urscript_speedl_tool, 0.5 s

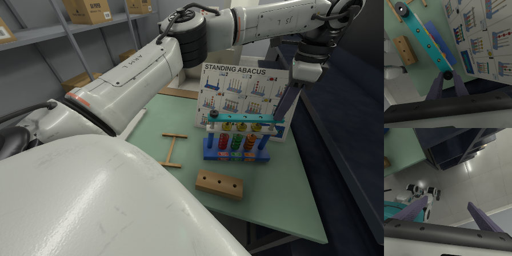R 366 205 -200, 0 100 0, 70 0 -72, 128. L 283 281 360, 0 100 0, 46 0 89, 29. Base. Head 46 44. Camera 492, 0 69 72, 100 0 0

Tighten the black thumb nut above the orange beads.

speedl(in_tool([0.000, 0.000, 0.000, 0.00, 0.00, 0.00]), a=5) # right
rq_move(0) # right
speedl(in_tool([0.000, 0.000, 0.001, 0.00, 0.00, 1.07]), a=5) # left
rq_move(255) # left
set_base([0.000, 0.000, 0.000])
set_head([0.00, 0.00])
